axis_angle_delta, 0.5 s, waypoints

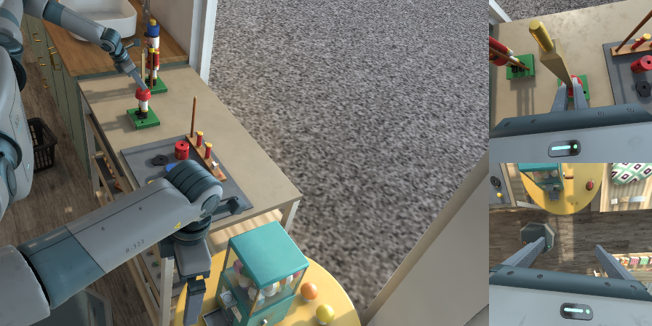R 409 -495 483, 0 0 -100, 0 -100 0, 128. L 511 633 184, 49 10 -87, 20 -98 1, 11. Base. Camera 284 -872 1168, 35 66 -67, 93 -33 16

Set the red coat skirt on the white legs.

right position: -0.1 -0.1 0.0; rotation: 0.30 -0.92 -0.26 0.1
left position: 0.0 0.1 -1.1; rotation: 1.00 -0.07 0.03 0.6; gripper: 0.0
base: 0.0 0.0 0.0
